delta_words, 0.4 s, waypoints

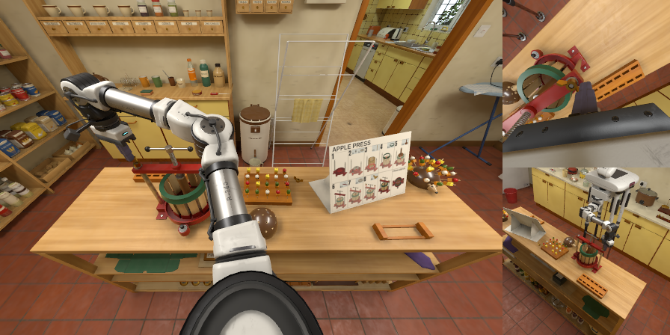R -421 376 442, 0 100 0, -93 0 38, 0. Base. Head 0 44. Camera 667, 0 69 72, 100 0 0

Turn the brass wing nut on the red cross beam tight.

R right 6 up 14 near 1 tipaway 0 open 34 B500500500
